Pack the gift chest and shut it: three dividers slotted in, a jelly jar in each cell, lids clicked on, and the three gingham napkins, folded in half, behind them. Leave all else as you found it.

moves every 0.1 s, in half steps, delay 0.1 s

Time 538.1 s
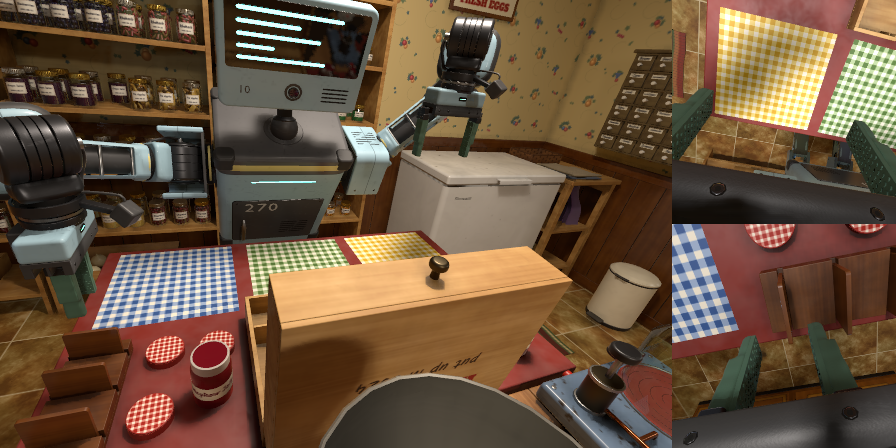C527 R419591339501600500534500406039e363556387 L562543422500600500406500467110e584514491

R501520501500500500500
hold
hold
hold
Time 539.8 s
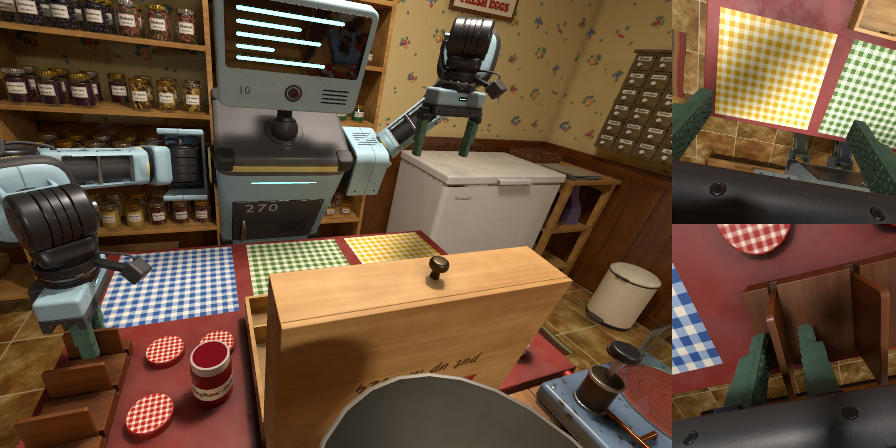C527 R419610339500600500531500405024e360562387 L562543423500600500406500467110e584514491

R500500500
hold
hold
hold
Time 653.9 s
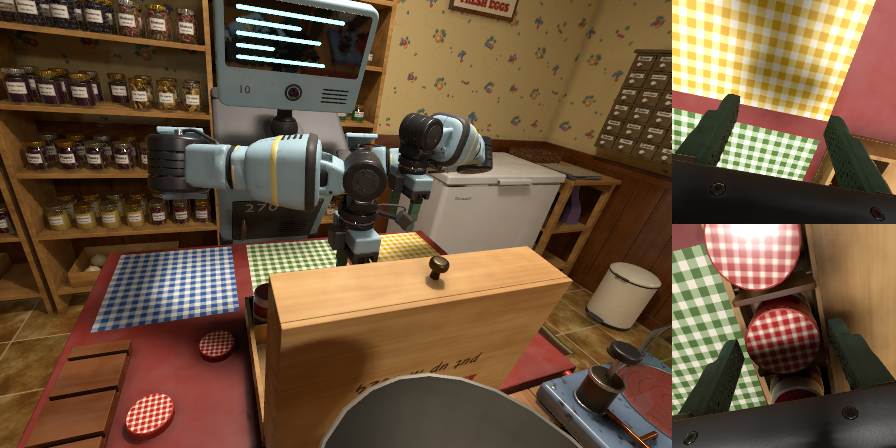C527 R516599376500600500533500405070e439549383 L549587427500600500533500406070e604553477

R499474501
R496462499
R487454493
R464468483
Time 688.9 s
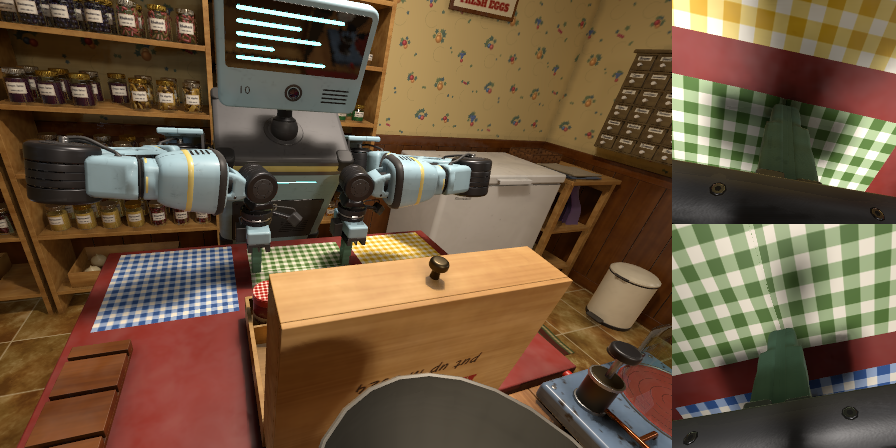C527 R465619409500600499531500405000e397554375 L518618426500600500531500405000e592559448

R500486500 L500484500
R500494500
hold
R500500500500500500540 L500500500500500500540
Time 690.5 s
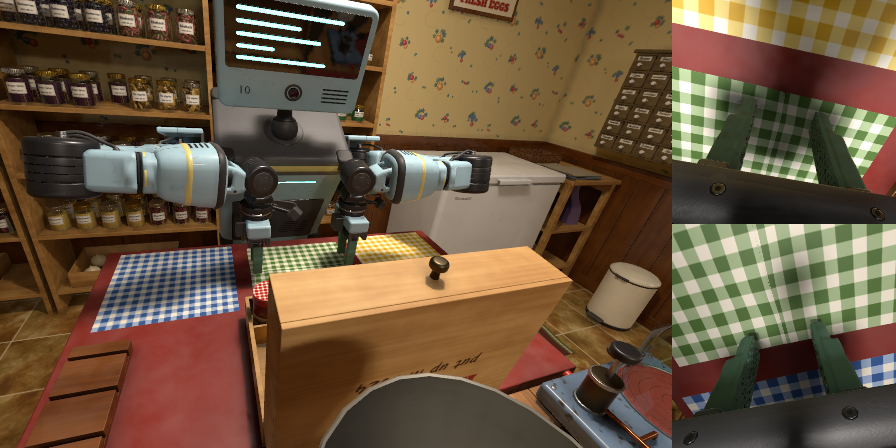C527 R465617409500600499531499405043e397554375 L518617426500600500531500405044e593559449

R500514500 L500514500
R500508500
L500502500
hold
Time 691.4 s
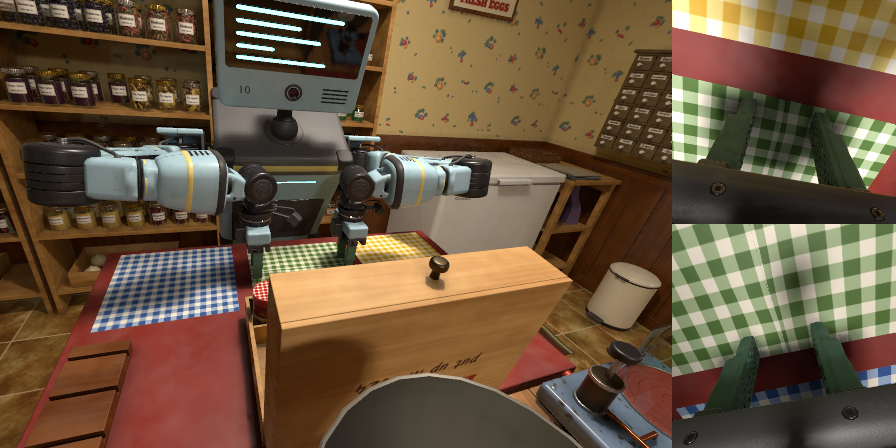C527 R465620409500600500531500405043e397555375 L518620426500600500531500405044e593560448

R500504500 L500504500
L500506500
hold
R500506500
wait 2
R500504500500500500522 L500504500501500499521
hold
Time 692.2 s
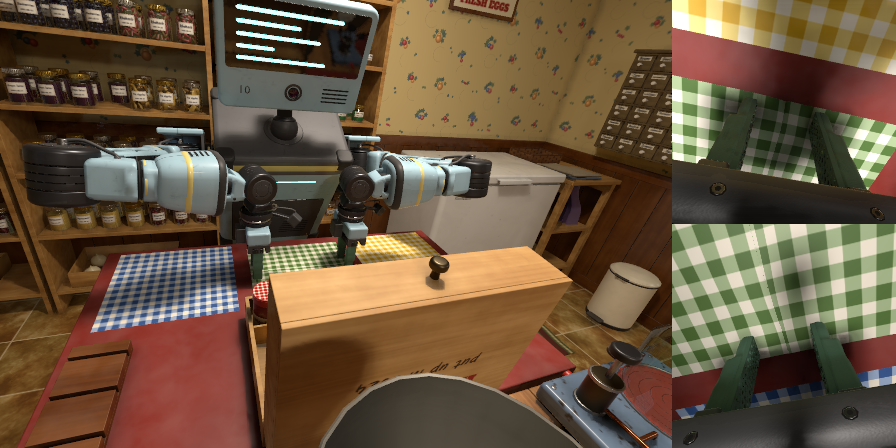C527 R465620409500600500531500405043e397556375 L518620426500600500531500405044e593560448

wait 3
R499506501
hold
hold
R499504501500500500521 L500504497501500501520
hold
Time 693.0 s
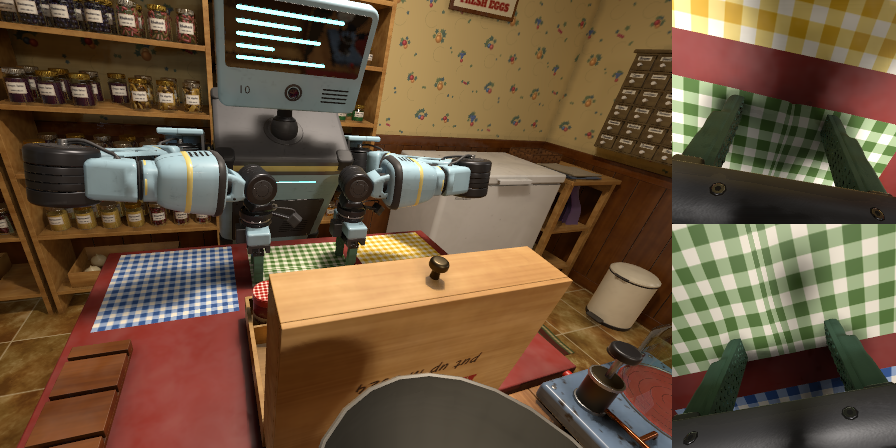C527 R465620409500600500531500405064e397556375 L518620426501600500531500405064e592560448

hold
R500506500 L503504497500500500500
hold
L501504499
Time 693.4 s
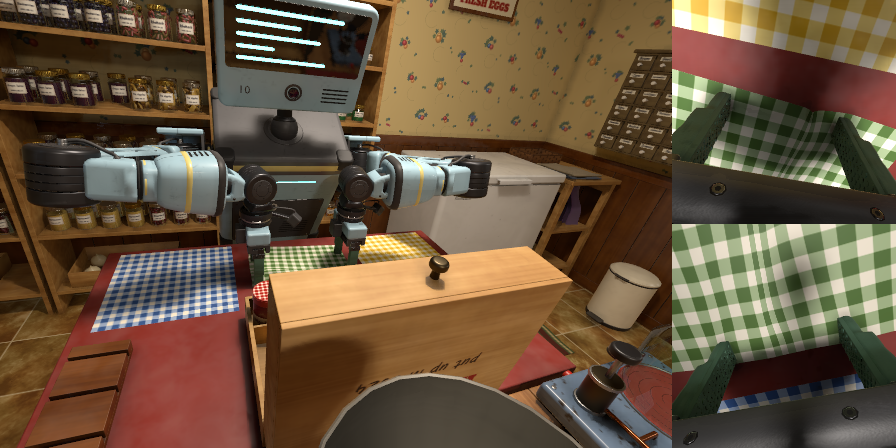C527 R465620409500600500531500405084e397556375 L518620426500600500531500405084e592560448

R500504500 L501506499
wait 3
R500504500500498500490 L501504499500500500490
R500506500500498500490 L501504499500500500490
R500506500500500500490 L501506499501500501490
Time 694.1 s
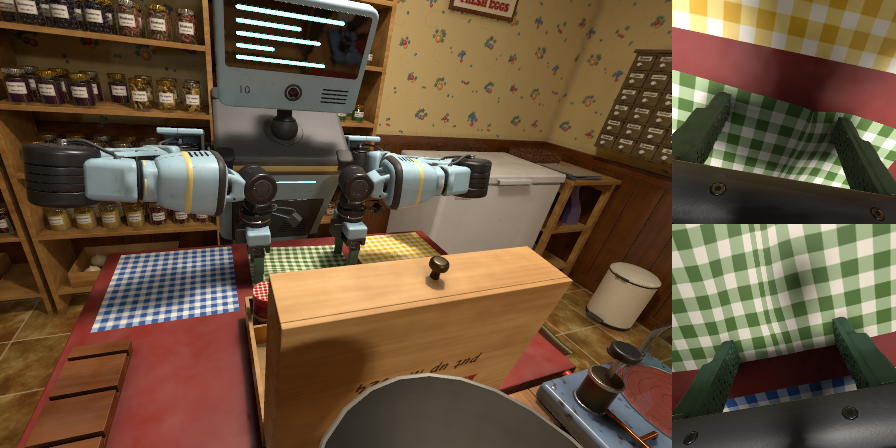C527 R465620409500600500531500405076e397556375 L518620426500600500531500405075e592560448

R500504500500500500490 L501506499501500501490
R499506499499500501490 L500506500500500500490
L500506503500500500495
hold
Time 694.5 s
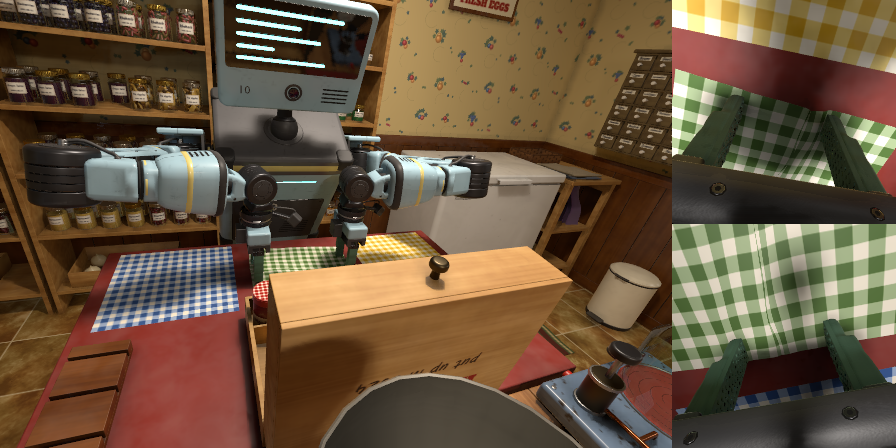C527 R465620409500600500531500405063e397556375 L518620426500600500531500405062e592560448

R499504499500500500497 L501504499
hold
R500506500 L501506499
hold
hold
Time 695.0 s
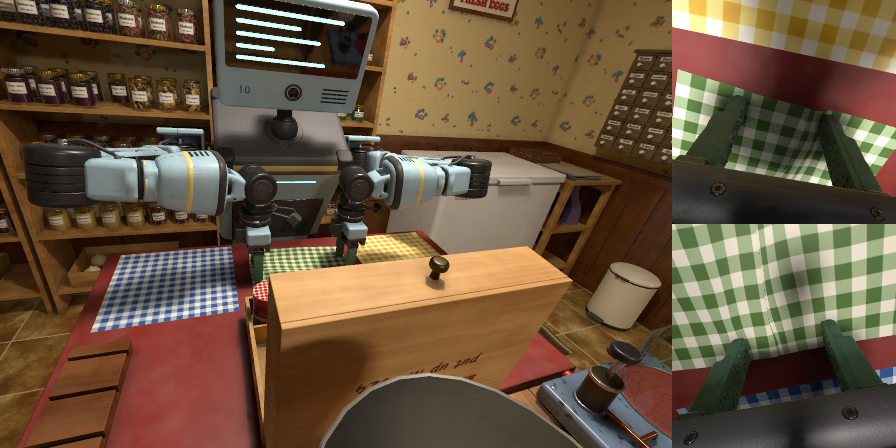C527 R465620409500600500531500405060e397556375 L518620426500600500531500405061e592560448

hold
R500506497500500500503
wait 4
R500506500500500500490 L501506499500500500490
R500506500500500500490 L501504499500500500490
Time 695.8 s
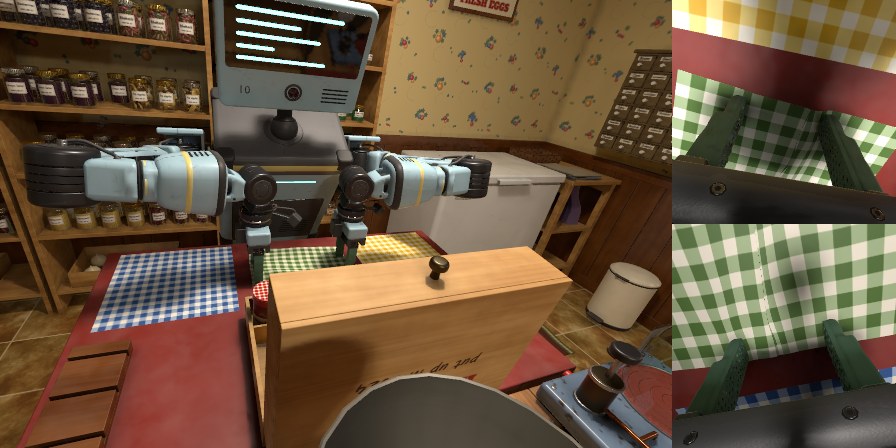C527 R465620409500600500531500405062e397556375 L518620426500600500531500405061e592560448

R500506500500500500490 L500506500500500500490
R499504499499500501490 L500506500500500500490
R499506499499500501490 L501504499500500500490
R500506497500500500495
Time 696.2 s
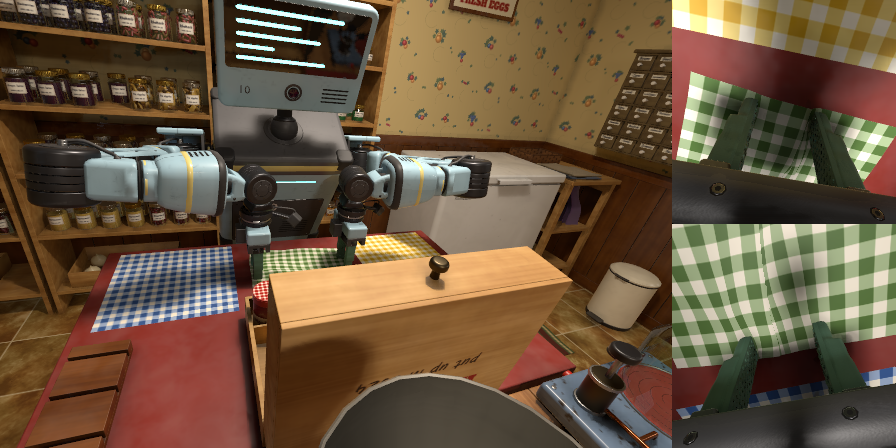C527 R465620409500600500531500405044e397556375 L518620426500600500531500405043e592560448

L501506499
hold
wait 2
L501506499500500500503
hold
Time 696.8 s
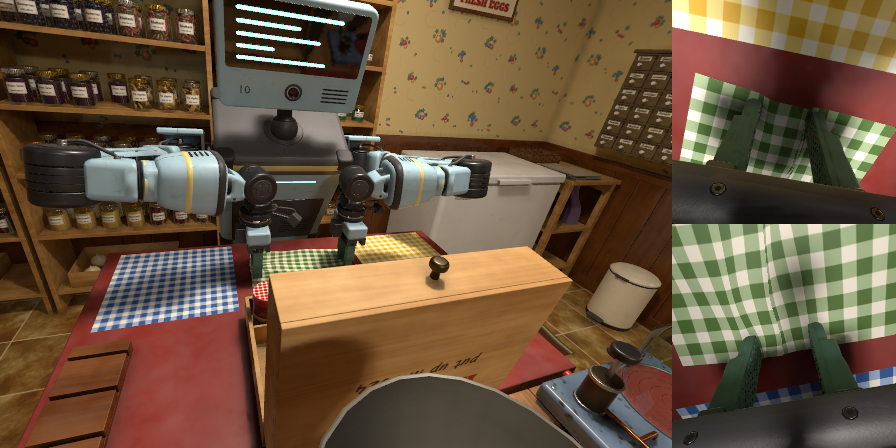C527 R465620409500600500531500405040e397556375 L518620426500600500531500405038e592560448

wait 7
R500508497 L500508500
hold
hold
hold
hold
R500508497500500500490 L500508500501500501490
R500508497500500500490 L500508500501500501490
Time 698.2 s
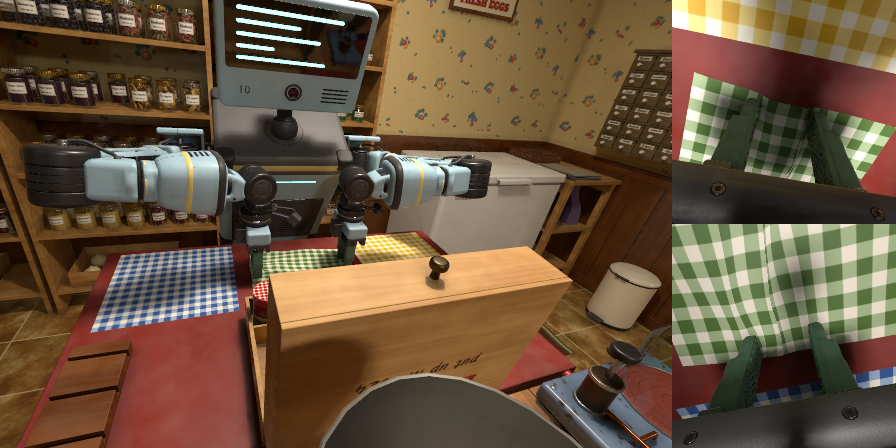C527 R465620409500600500531500405035e397556375 L518620426500600500531500405038e592561448

R499508499500500500490 L501508501500498500490
R500508500499500501490 L500508503500500500490
L501508501501500499490
R500508497500500500497 L501508499
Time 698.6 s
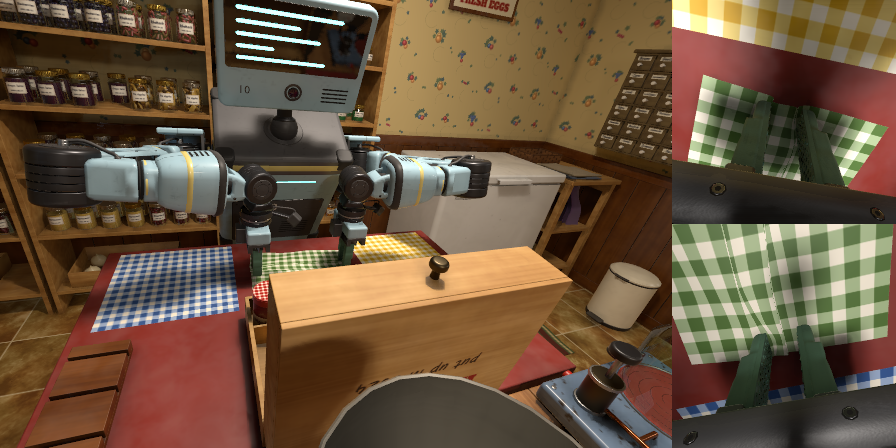C527 R465620409500600500531500405022e397556375 L518620426500600500531500405021e592561448

L501508499501500501500
hold
hold
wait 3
R500506497500500500490 L501508499500500500490
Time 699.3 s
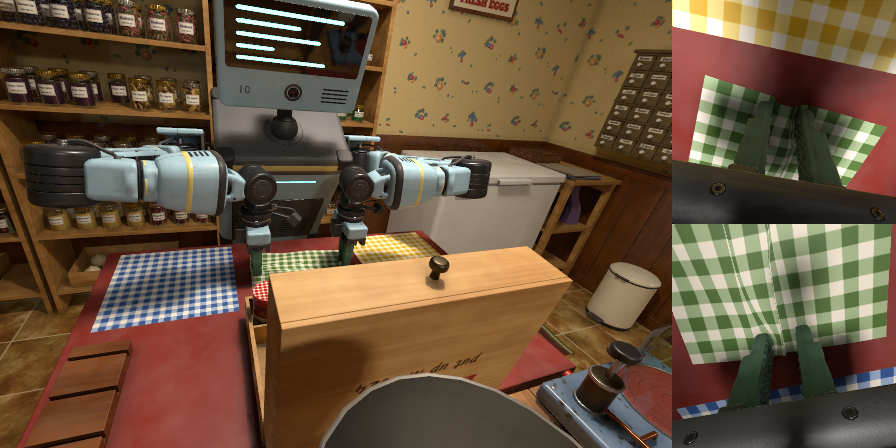C527 R465620409500600500531500405021e397556375 L518620426500600500531500405020e592561448

R500508497500500500490 L501508499500500500490
R500508497500500500491 L501506499500500500490
R500508497499500501494 L500508500500500500494
R500508497499500501494 L500508500500500500494
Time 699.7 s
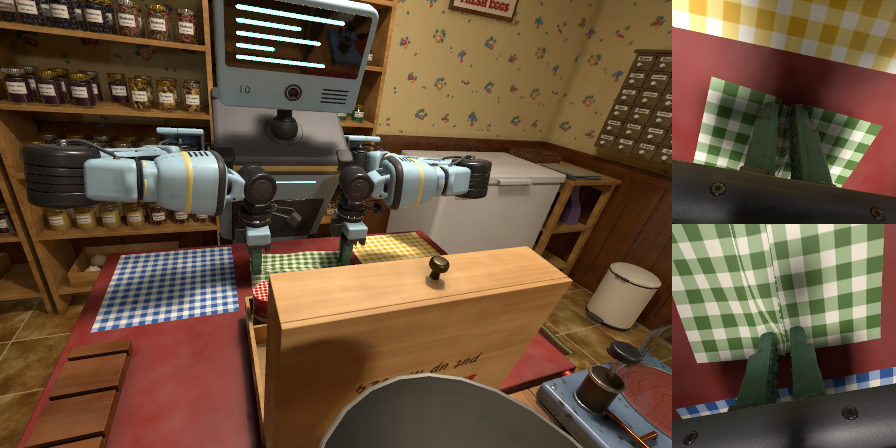C527 R465620409500600500532500405005e397556375 L518620426500600499531499405004e592561448

hold
hold
hold
hold
hold
L501506499
L501508499
hold
hold
hold
hold
hold
L501506499
hold
L501508499
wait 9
L501506499
hold
L501508499
hold
hold
hold
hold
hold
hold
hold
hold
L501506499
hold
L501508499
hold
hold
hold
hold
hold
hold
hold
hold
L501506499
hold
hold
R500506500 L501504499
R500504500 L501500499
R500500500 L501496499
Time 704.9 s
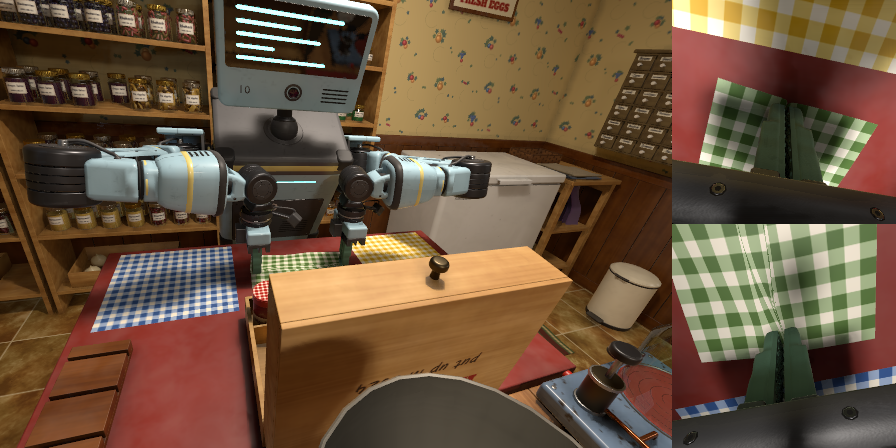C527 R465620409500600500531500405003e397556375 L518620426500600500531500405002e592561448

R500496500500500500495 L501494499
R500490500 L500490500
R499486499 L500486500
R500490500 L500488500
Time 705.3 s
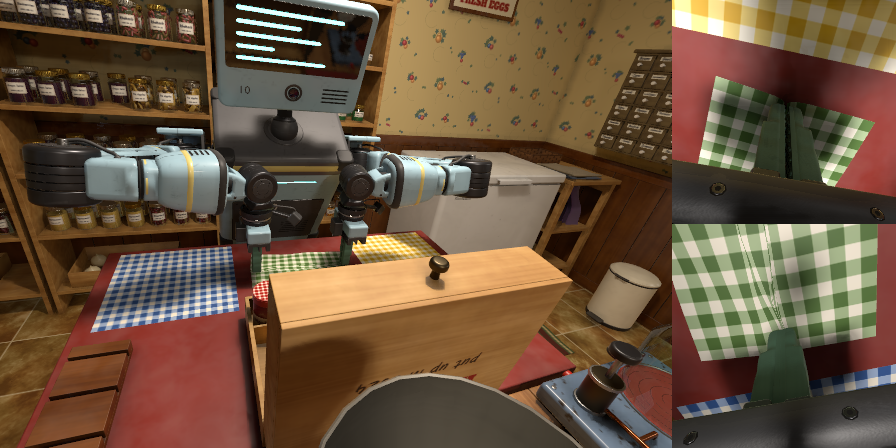C527 R465619409500600500532500405000e397555375 L518618426500600500531500405002e592560448

hold
hold
R500500500 L500500500
hold
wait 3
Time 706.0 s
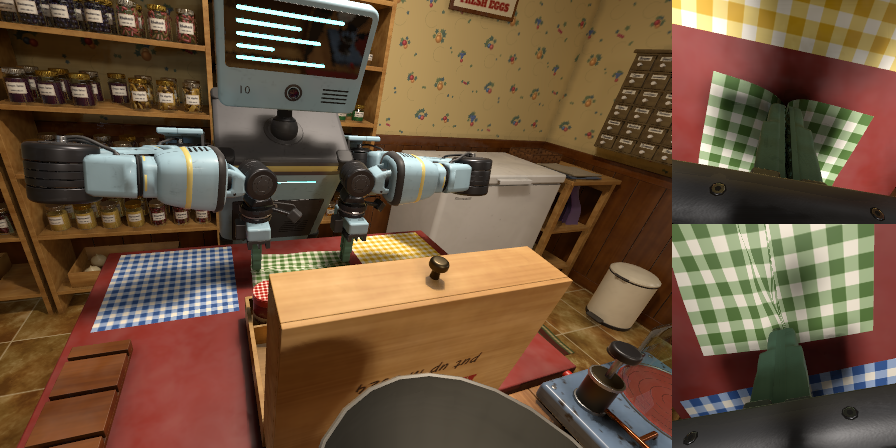C527 R465618409500600500531500405000e397555375 L518617426500600500531500405002e592559448

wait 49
R500500500500500500520
hold
hold
hold
hold
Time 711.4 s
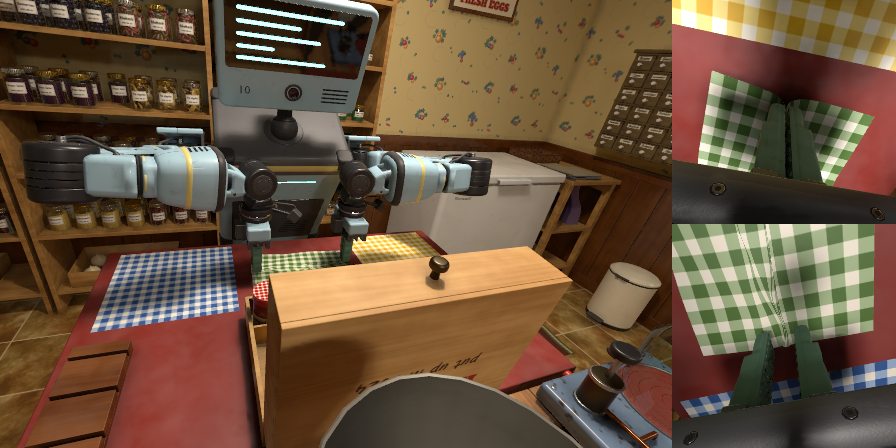C527 R465618409500600500531500405020e397555375 L518617426500600500531500405002e592559448

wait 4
R500508500
R500512500
R500510500
hold
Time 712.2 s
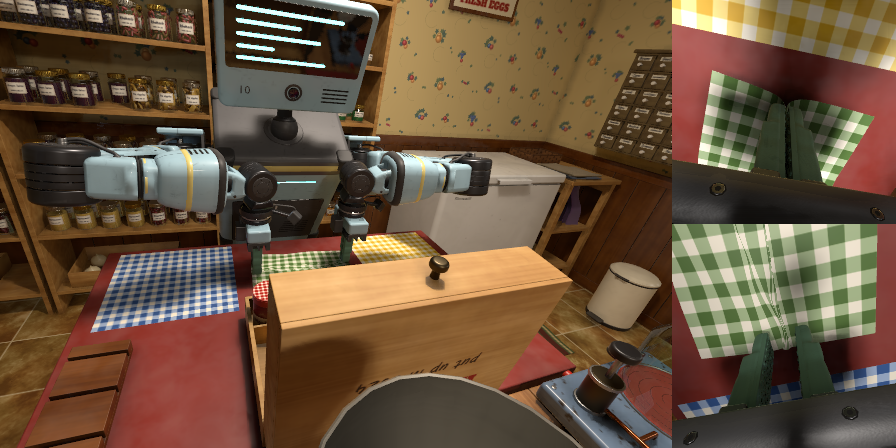C527 R465619409500600500531500405020e397555375 L518617426500600500531500405002e592559448

R500500500
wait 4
R500502500
R500504500
R500506500
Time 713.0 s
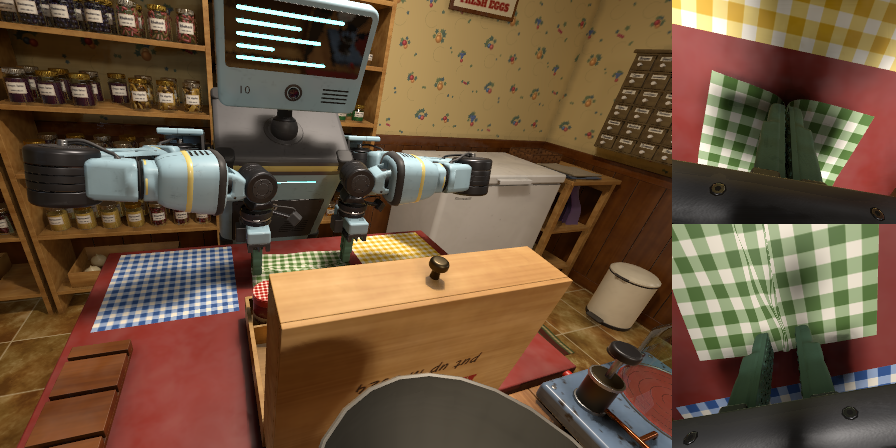C527 R465620409500600500531500405020e397556375 L518617426500600500531500405002e592559448

R500506500
R500508500
hold
R500506500
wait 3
R500504500
hold
R500506500500500500490
R500506500500500500490
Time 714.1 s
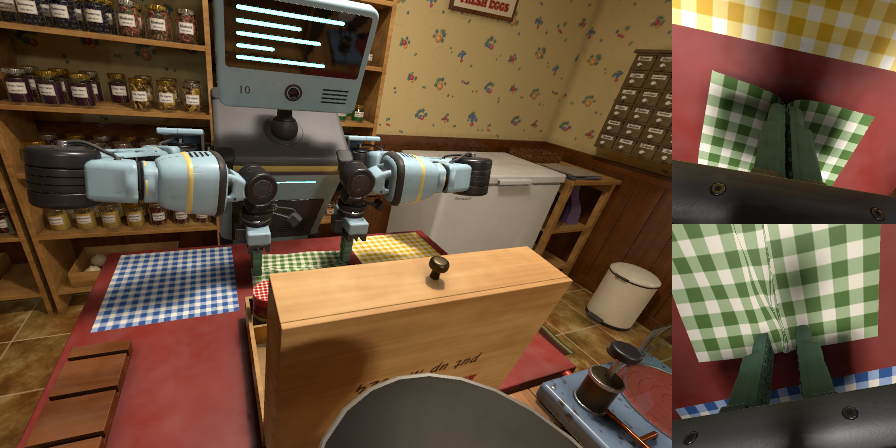C527 R465620409500600500531500405020e397556375 L518617426500600500531500405002e592559448

R500506500500502500490
R500506500500502500495
R500506500500500500495
hold
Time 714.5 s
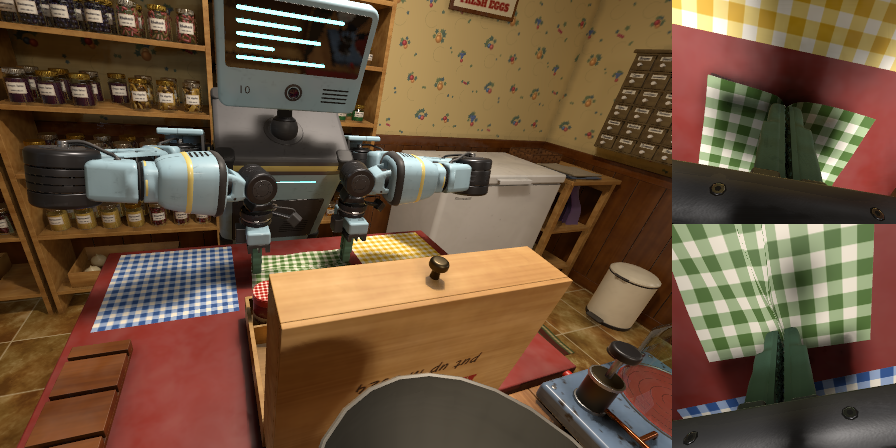C527 R465620409500600500531500405003e397556375 L518617426500600499531499405002e592559448

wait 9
R499504499
hold
R500506500500500500495
hold
hold
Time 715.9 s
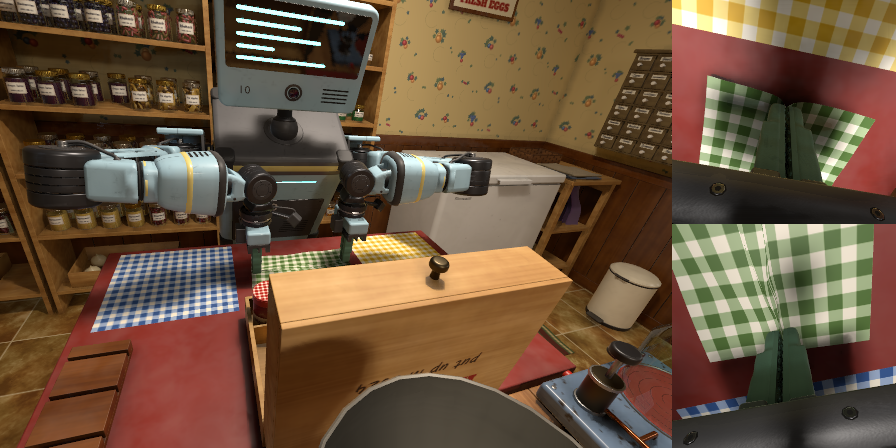C527 R465620409500600500531500405002e397556375 L518617426500600499531499405002e592559448

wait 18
R500500500 L500496500
R500496500 L500492500
R500488500 L500486500
R500480500 L500480500
R500474500 L500476500
